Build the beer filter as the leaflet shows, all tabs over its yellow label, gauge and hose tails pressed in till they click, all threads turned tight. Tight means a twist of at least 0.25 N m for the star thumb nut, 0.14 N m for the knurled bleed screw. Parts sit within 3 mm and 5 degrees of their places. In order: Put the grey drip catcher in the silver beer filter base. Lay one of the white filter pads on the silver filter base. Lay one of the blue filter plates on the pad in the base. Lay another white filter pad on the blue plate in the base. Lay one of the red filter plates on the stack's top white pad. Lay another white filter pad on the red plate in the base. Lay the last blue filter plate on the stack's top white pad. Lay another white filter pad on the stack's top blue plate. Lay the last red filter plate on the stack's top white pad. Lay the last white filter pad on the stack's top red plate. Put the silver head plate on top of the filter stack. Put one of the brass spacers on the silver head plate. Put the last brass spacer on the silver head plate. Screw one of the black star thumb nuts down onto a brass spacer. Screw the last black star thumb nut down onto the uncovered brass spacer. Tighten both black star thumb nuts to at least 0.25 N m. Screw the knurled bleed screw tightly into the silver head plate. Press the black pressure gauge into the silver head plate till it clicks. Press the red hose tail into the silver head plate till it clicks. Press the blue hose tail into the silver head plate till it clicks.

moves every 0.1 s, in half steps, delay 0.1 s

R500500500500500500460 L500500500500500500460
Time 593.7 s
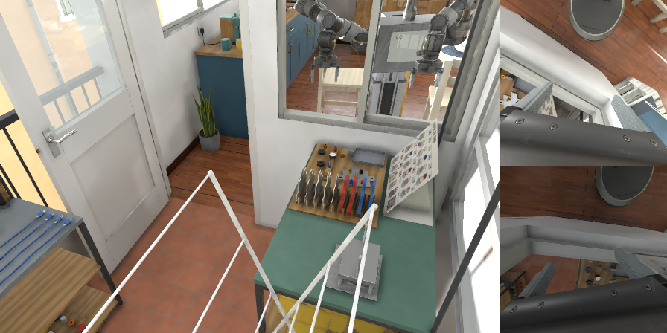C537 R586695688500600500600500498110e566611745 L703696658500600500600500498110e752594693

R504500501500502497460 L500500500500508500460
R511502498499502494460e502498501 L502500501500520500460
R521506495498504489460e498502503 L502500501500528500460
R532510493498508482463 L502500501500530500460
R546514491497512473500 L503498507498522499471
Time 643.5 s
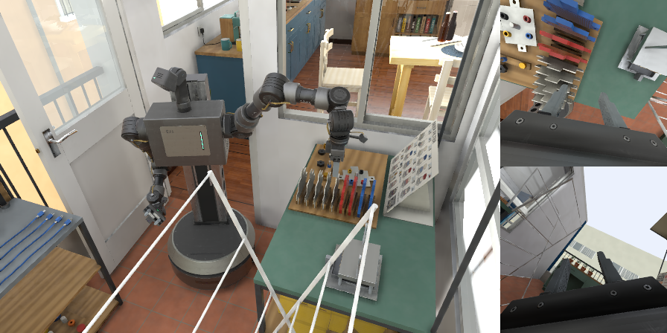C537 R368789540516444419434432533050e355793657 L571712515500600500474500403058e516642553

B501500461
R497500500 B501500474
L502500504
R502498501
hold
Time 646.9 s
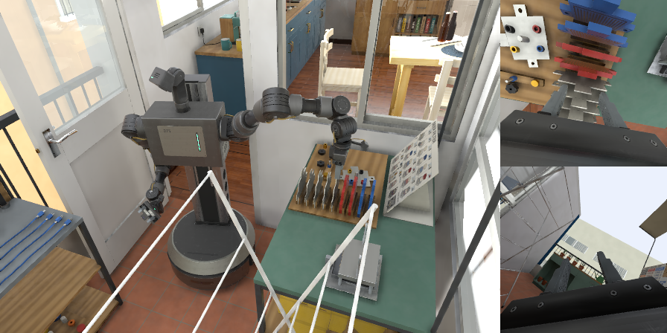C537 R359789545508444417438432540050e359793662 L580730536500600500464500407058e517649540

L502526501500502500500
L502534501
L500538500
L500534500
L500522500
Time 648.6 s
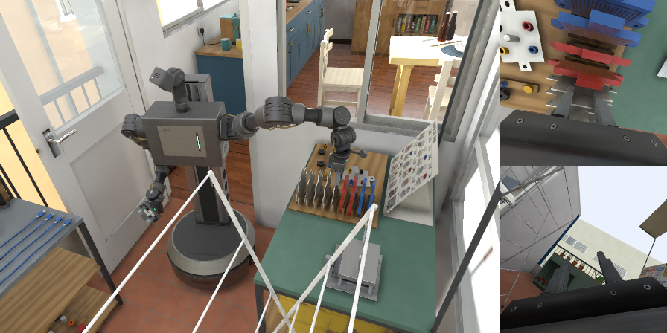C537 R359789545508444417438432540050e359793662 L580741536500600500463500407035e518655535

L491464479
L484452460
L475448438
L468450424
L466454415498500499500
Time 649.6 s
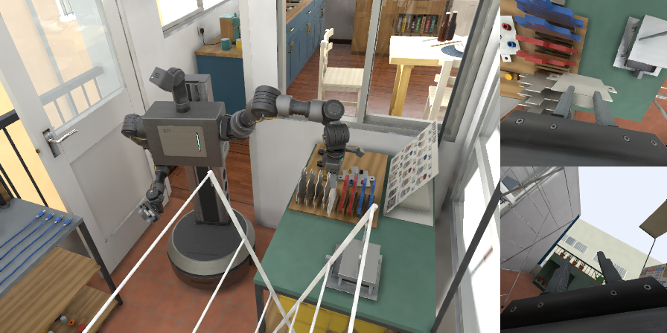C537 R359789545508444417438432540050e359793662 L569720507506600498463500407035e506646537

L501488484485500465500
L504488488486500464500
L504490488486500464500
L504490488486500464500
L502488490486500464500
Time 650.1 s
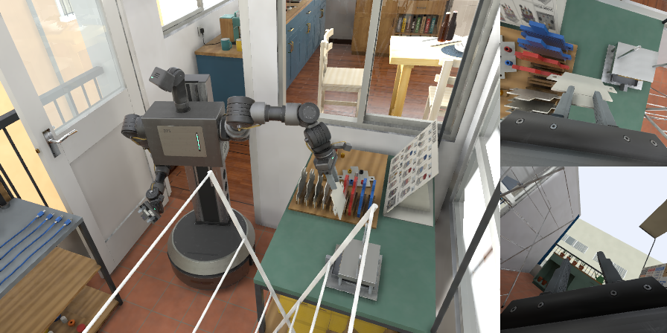C537 R359789545508444417438432540050e359793662 L569717502537592485463500407035e483650527

L502488490486500464500
L501488488485500465500
L502486490487498466500
L502486490488498465500
L501486488486500464500e441550483
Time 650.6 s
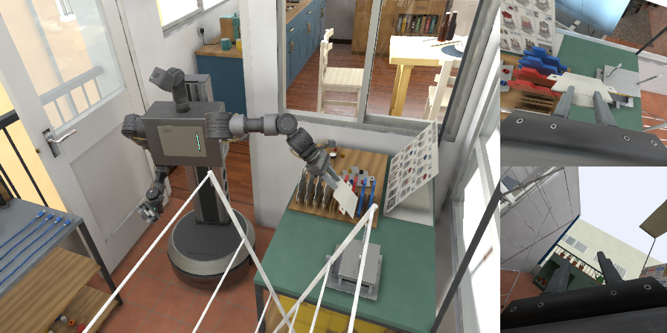C537 R359789545508444417438432540050e359793662 L570714499564572475463500407035e464660520

L501486488486500464500
L500486490485500465500
L500486490485500465500
L500486490486498464500
L501488488486498464500
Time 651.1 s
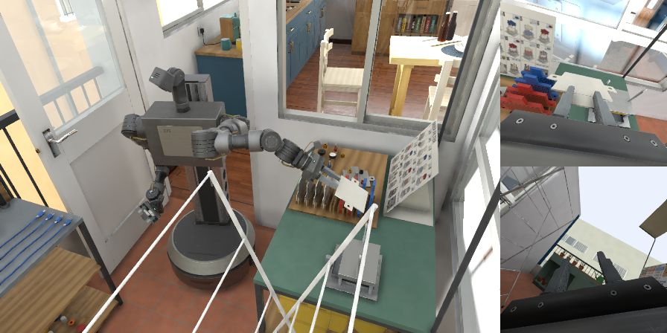C537 R359789545508444417438432540050e359793662 L570710496583544467463500407035e450676516

L501496484485500465500
L509514477487500466500
L515532469489500470500
L519548462490500476500e512630494
L522554464492500480500e518612498
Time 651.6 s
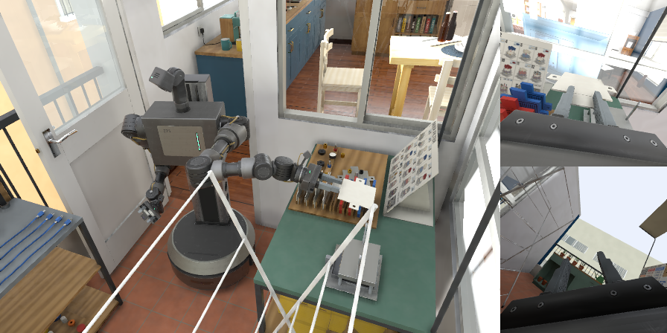C537 R359789545508444417438432540050e359793662 L572712490592513464464500407035e444706511

L518542474493500485500
L511524484496500492500
L505512493
L501506498500500497500
hold
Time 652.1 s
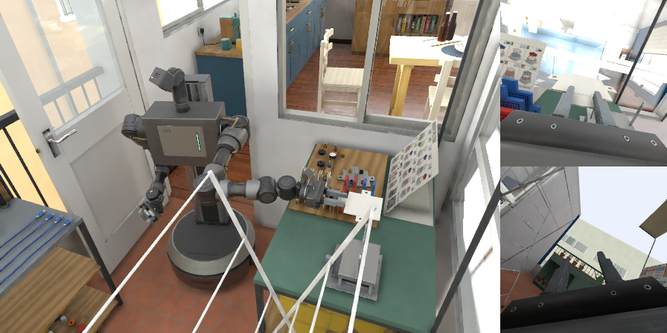C537 R359789545508444417438432540050e359793662 L576721484593500464464500407035e447725511

hold
hold
hold
hold
L497500490
L494500477
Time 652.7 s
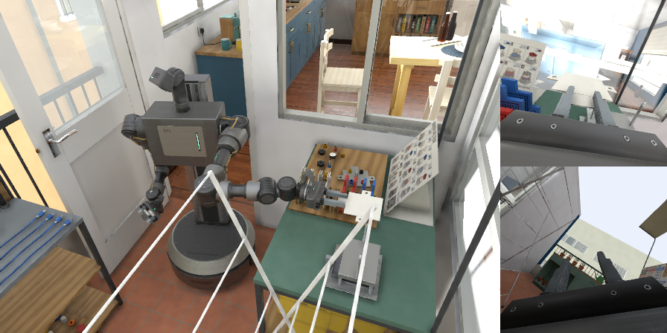C537 R359789545508444417438432540050e359793662 L576721483593500463463500407035e447725511

L491498457
L486498439
L482500421
L479502412
L481504416
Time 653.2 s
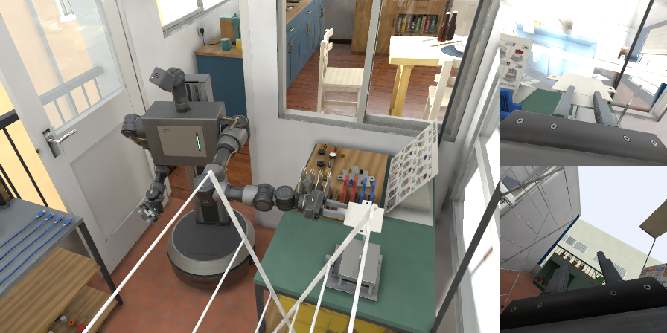C537 R359789545508444417438432540050e359793662 L572721468593500464464500407035e447724511

L483508427
L486510446
L491512464
L495510479
L498506489
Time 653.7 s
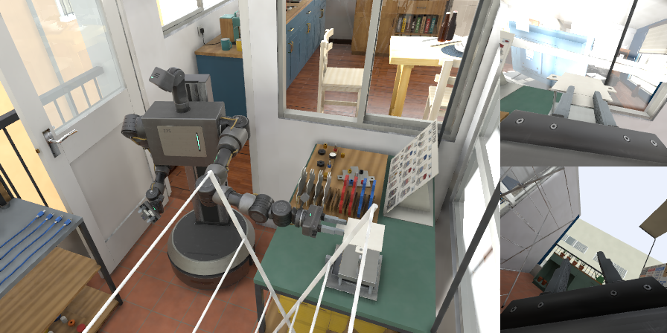C537 R359789545508444417438432540050e359793662 L569724453593500464464500407035e449724511

L499502494
hold
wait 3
L500502500
L502504501
L502506501501500498500
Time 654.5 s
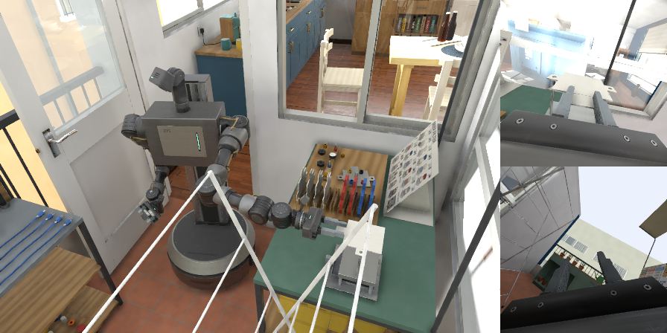C537 R359789545508444417438432540050e359793662 L569725452593500464464500407035e450725511

L502506501
L500504500
L500506500
L500510500
L500512500e500500500
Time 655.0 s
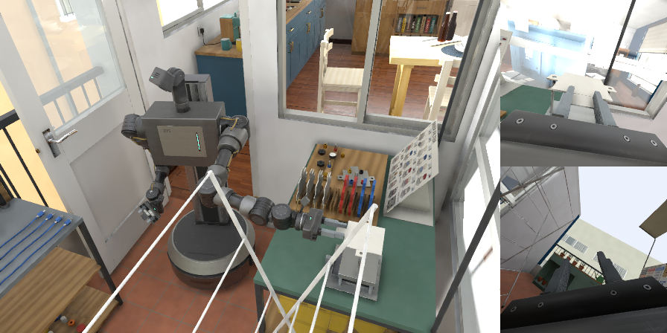C537 R359789545508444417438432540050e359793662 L569726452593499464464501407035e450726511

L500510500
L500506500
L499504502
hold
hold
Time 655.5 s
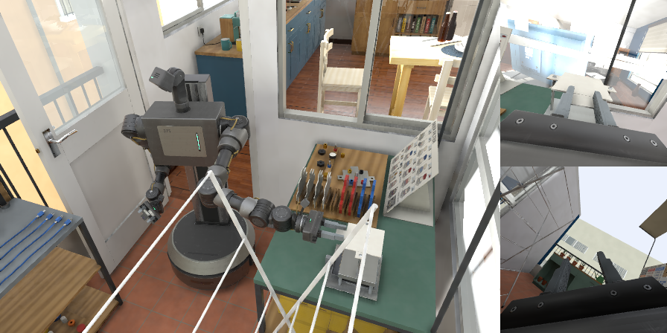C537 R359789545508444417438432540050e359793662 L569729452593499464464501407035e450727511

hold
L500506500
L500514500
L500528500
L500540500
L500552500
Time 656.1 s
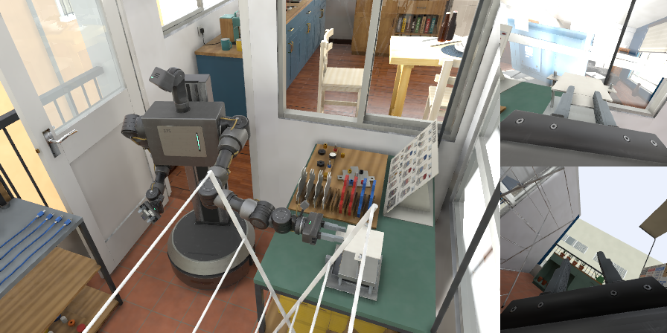C537 R359789545508444417438432540050e359793662 L569732452593499463463501407035e450729511

L500558500
L500558500
L500558500
L502550501
L500540500
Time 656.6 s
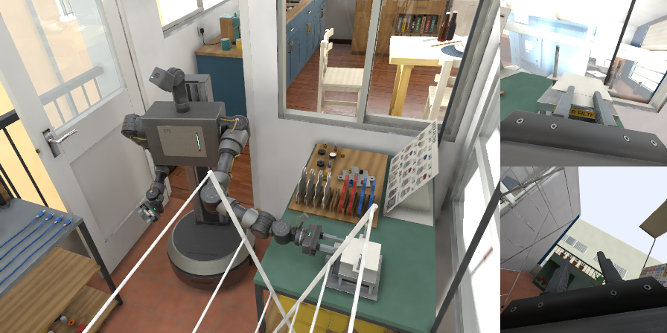C537 R359789545508444417438432540050e359793662 L569747452593499464464501407035e452738513

L500524500
L500512500
hold
L500502500
hold
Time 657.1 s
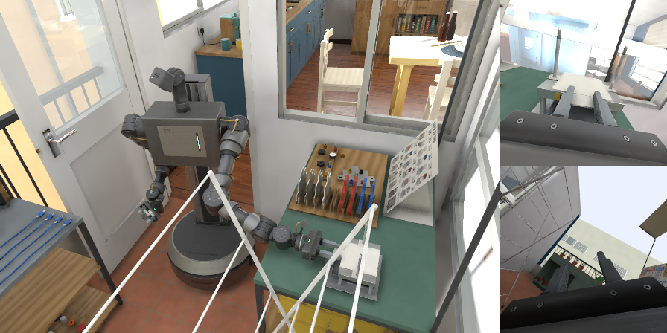C537 R359789545508444417438432540050e359793662 L569753452593499464464501407035e454742514

hold
L500502500502500501523
hold
hold
L500498500
hold
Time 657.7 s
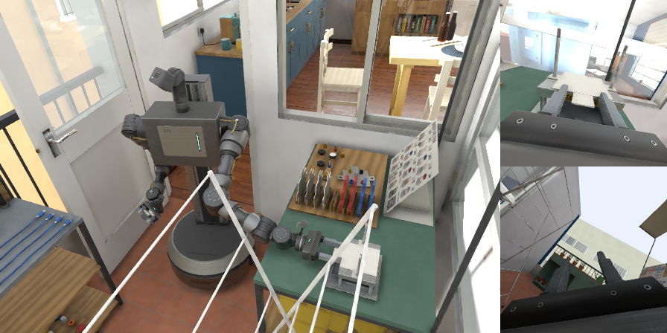C537 R359789545508444417438432540050e359793662 L569753452593500464464501407058e454742514

hold
L496494502
L489486505
L485474511500500503500
L485462519503498507500
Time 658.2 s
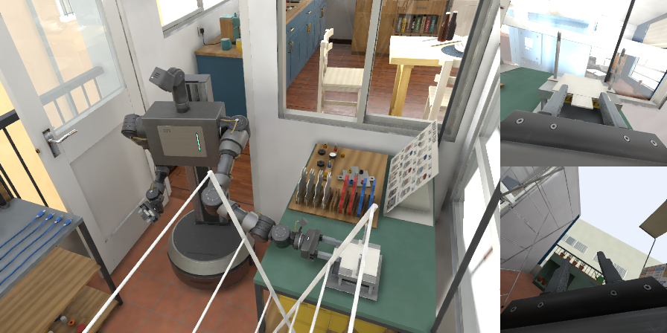C537 R359789545508444417438432540050e359793662 L568751453593500463463501407058e452741514

L492454529507498515500
L505454538508500523500
L516456543511500530500
L527460548513498534500
L532462549514498536500
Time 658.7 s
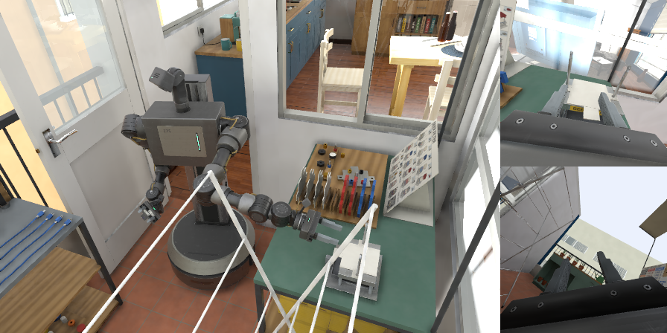C537 R359789545508444417438432540050e359793662 L568740462591520465464501407058e446725512

L532464549515500538500
L529462550515500538500e555376492
L529462550514500536500e563376500
L529462550514500536500
L529464550514500536500
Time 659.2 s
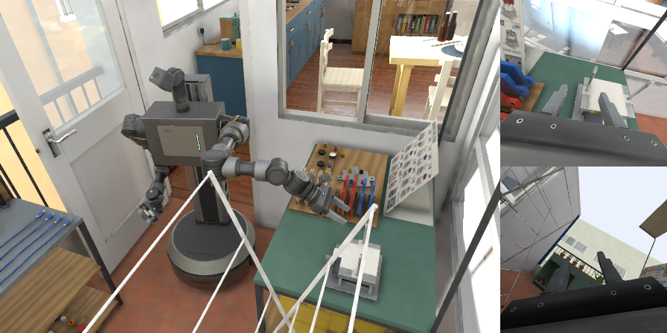C537 R359789545508444417438432540050e359793662 L577729477577557470464501407058e462687509

L527462548515500538500
L526460550514500539500
L528460551514500536500
L528460551514500536500
L528464551514500536500
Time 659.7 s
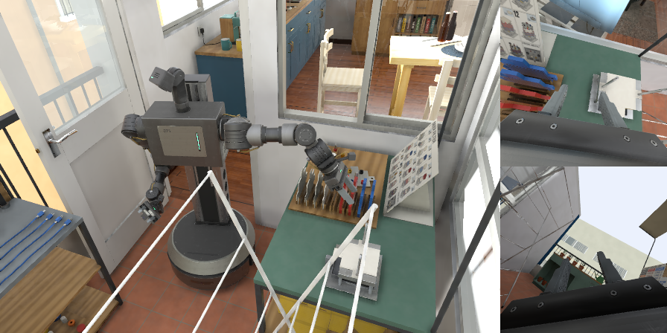C537 R359789545508444417438432540050e359793662 L584719489556580479463501407058e482667516

L534470553514500536500
L541486556513500534500
L552504561511500532500
L563518564513498531500
L571530567513500531500
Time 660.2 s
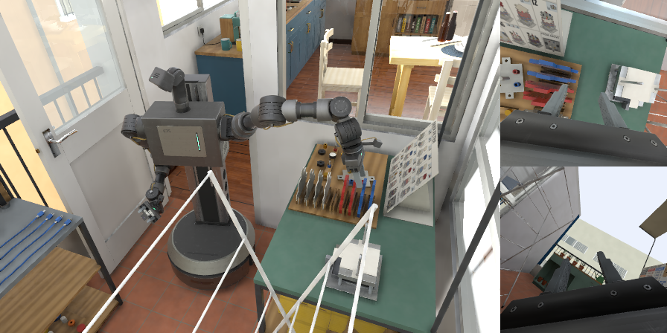C537 R359789545508444417438432540050e359793662 L595715504527596490463500407058e514654534

L572540565511500530500
L571544562510500527500
L559540551508500520500
L540538538506500516500
L519530521503500510500
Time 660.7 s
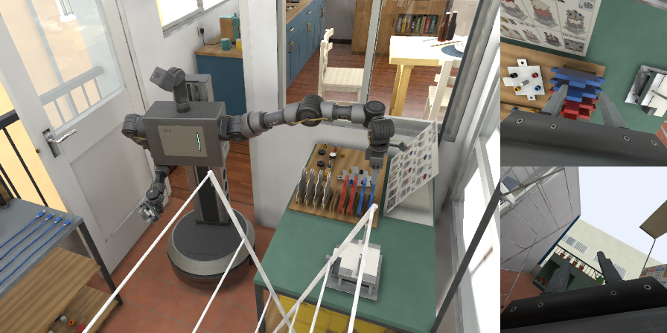C537 R359789545508444417438432540050e359793662 L613727521502600499463500407058e554673563

L507522507
L502512501
L500506500
hold
L500500500502500501500
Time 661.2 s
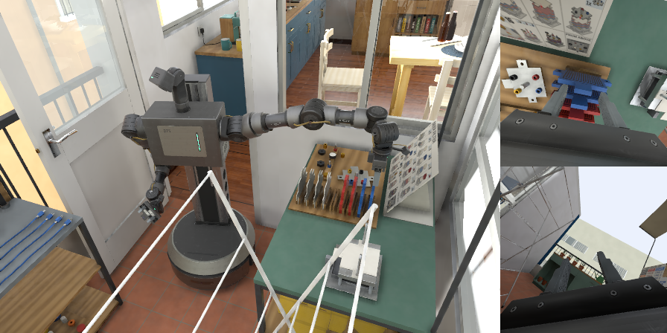C537 R359789545508444417438432540050e359793662 L614730522500600500463500407058e556675563

hold
hold
hold
hold
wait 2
Le491484496
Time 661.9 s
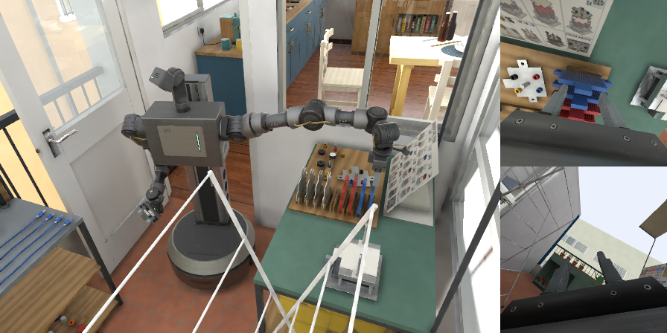C537 R359789545508444417438432540050e359793662 L614730522500600500463500407058e556676563

Le483472493
Le481470492
hold
Le491484496
hold
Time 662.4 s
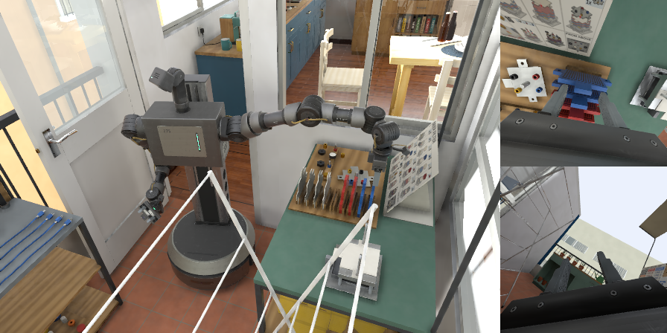C537 R359789545508444417438432540050e359793662 L614730522499600500463500407058e552670562

hold
hold
hold
L500506500
L500514500
L499526502
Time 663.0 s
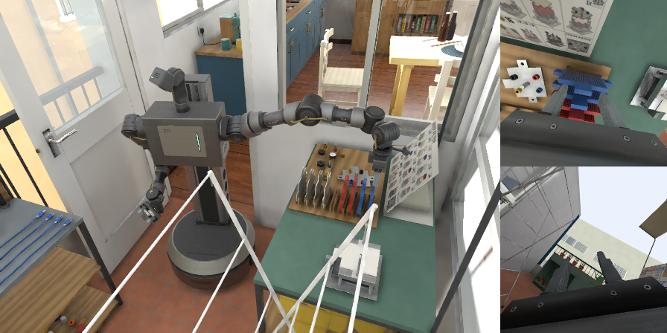C537 R359789545508444417438432540050e359793662 L614731522500600500463500407058e552670561

L499534502
L500534500498500499500
L500532500
L499520502
L499512502
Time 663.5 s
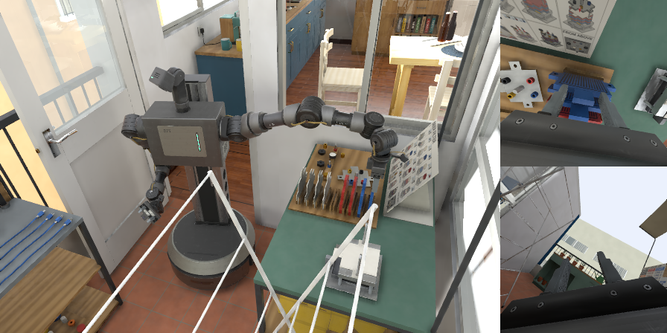C537 R359789545508444417438432540050e359793662 L614739522500600500463500407058e552671560

hold
hold
L498498499500500500460
L498498499500498500460
L500500500500498500460
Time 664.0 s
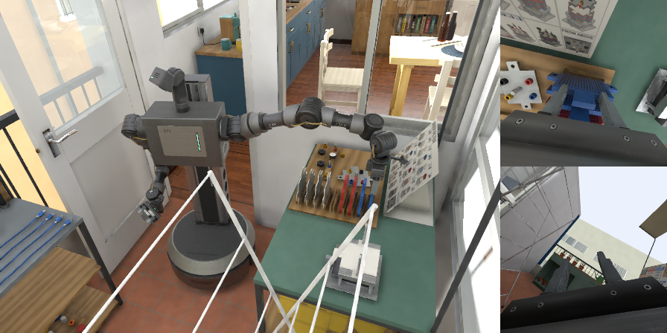C537 R359789545508444417438432540050e359793662 L614740522500600500463500407048e552671559

L500500500500500500460
hold
hold
L500498500
L500490497
L498474496
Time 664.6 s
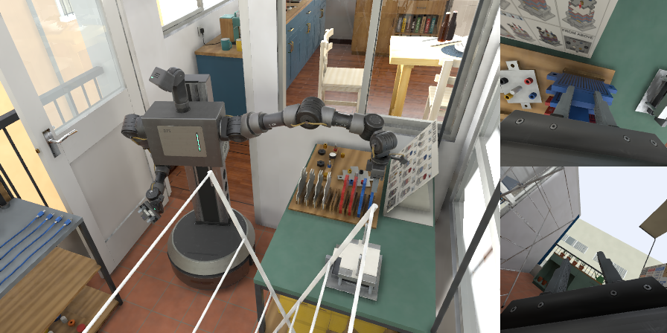C537 R359789545508444417438432540050e359793662 L614740522500600500464500407036e552671559

L495450489500500497500
L491432481
L489416470499500494500
L486408464497500493500
L483414459495500489500e477472491
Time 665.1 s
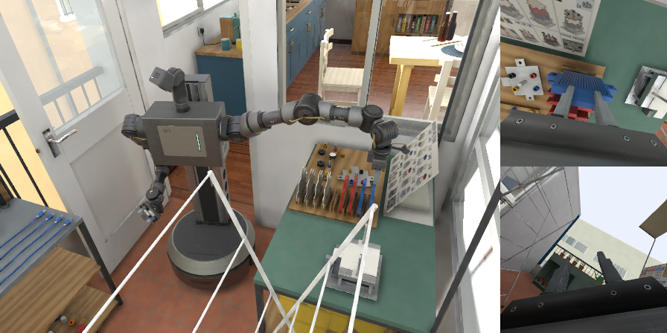C537 R359789545508444417438432540050e359793662 L612724517503600499464500407036e550667560

L478434458493500483500e464460482
L475456456492500477500e440444468
L471474455490500473500
L468486455487500469500
L467488457487500466500
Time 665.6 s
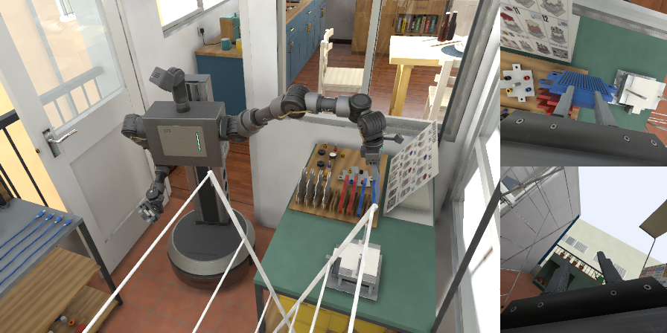C537 R359789545508444417438432540050e359793662 L606711505522597491464500407036e536655553

L467490457488500465500
L468492458488500465500
L468492458485500465500
L468492458485500465500
L468492458488500465500
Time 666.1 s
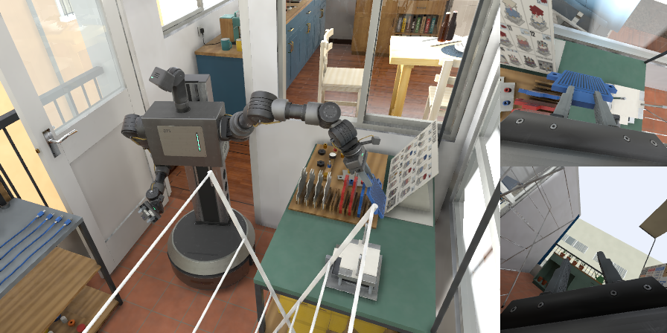C537 R359789545508444417438432540050e359793662 L598709494552583479464499407036e504649533

L467492457488500465500
L467490457487500466500
L467490457487500466500
L465490459485500465500
L465490459486500464500
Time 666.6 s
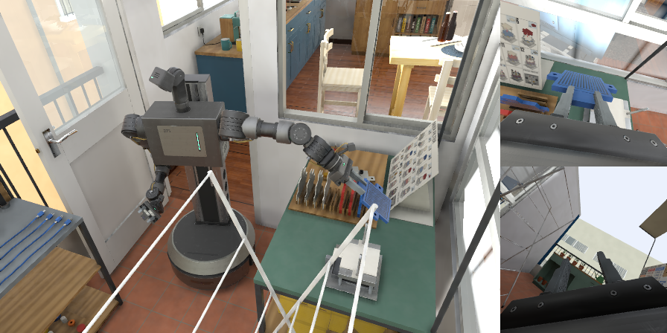C537 R359789545508444417438432540050e359793662 L588707481577556470464499407036e474661519

L464490458488500465500
L464490458487498466500
L465496459487498466500
L465504456487500466500
L464522450487500469500e455590483
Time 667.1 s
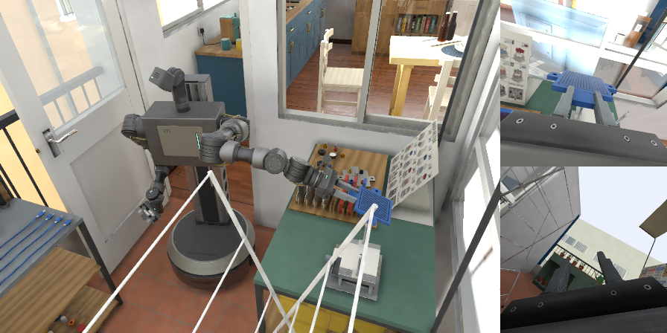C537 R359789545508444417438432540050e359793662 L578706469590525465464500407036e456682512

L466540444490500473500
L467556443492500477500
L470566445492500480500
L475560456493500483500
L483544469495500487500
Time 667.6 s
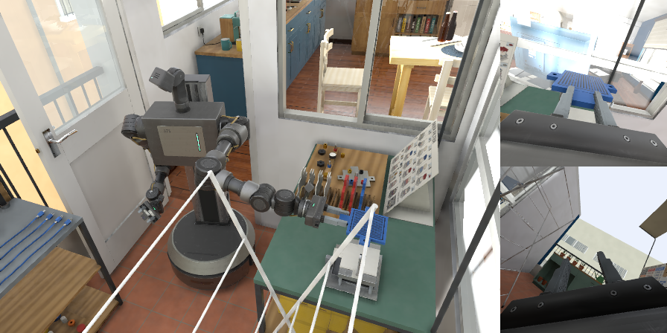C537 R359789545508445417438432540050e359793662 L571719455593505464464500407036e450703509

L490526483
L496512495500502497500
L498504499
hold
L500500500
